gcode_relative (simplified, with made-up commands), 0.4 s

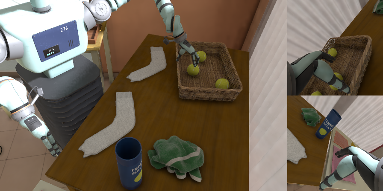R 411 -252 936, 0 0 -100, 100 0 0, 81, tips 13 -10 103, 18 89 104, 3 90 105. L 451 469 909, 0 -1 -100, -96 -30 0, 81, tips 13 8 104, 18 -87 105, 3 -87 105. Base. Camera 889 -298 1514, -49 51 -70, 72 70 0

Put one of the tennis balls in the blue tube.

T1 G91 G1 X0.1 Y0.3 Z0.0
T2 G91 G1 X3.7 Y69.9 Z-7.7 A0.0 B0.0 C3.4 S80.6
